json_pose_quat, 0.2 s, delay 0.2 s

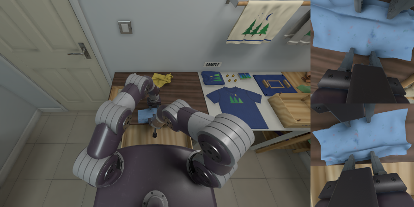R 393 3 802, 46 6 -89, 11 -99 -1, 46. L 503 10 799, 4 0 -100, -10 99 -1, 46. Base. Head 0 57. Camera 12 0 1627, 54 0 -84, 0 -100 0
{"right": {"position": [0.393, 0.003, 0.802], "rotation": [0.017, -0.970, -0.051, -0.239], "gripper": 0.046}, "left": {"position": [0.503, 0.010, 0.799], "rotation": [0.020, -0.052, 0.998, -0.003], "gripper": 0.046}, "base": [0.000, 0.000, 0.000], "head": [0.002, 1.001]}

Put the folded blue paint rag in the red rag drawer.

{"right": {"position": [0.396, 0.002, 0.799], "rotation": [0.017, -0.970, -0.052, -0.238]}, "left": {"position": [0.502, 0.010, 0.796]}}
